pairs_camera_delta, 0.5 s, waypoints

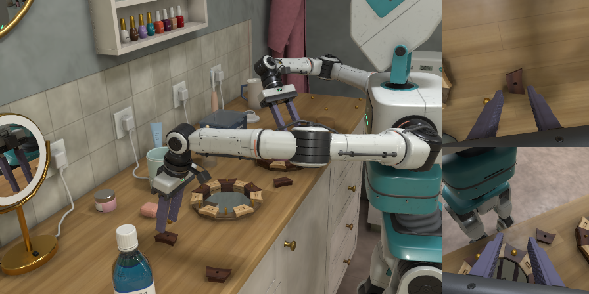R 243 -47 1562, 34 91 -23, -88 23 -41, 47. L -143 198 1229, -20 84 50, -47 37 -80, 46. Base. Camera 715, -5 -92 -39

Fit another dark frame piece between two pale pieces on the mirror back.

R: position x=+0 y=+0 z=+0 | L: position x=+2 y=+38 z=+17 rotation rx=-0.2 ry=-0.4 rz=-0.3 | base forward=+0 left=+0 turn_left=+0.0
